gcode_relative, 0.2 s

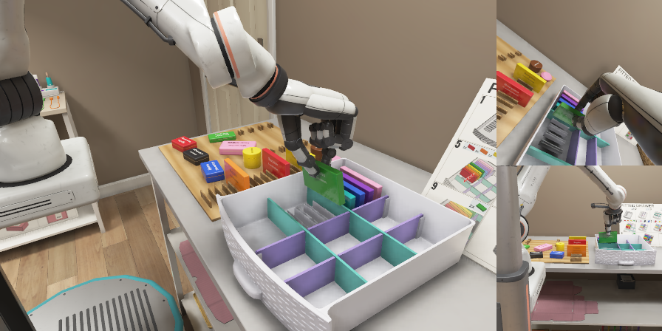R 571 -418 133, 20 -4 -98, 98 0 20, 0, tips 19 52 176, 23 83 177, 9 64 89, -14 61 79, -31 59 73. Base. Camera 214 -832 406, 40 80 -45, 88 -47 -5

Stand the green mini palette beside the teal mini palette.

G91 G1 X0.0 Y0.4 Z-3.2
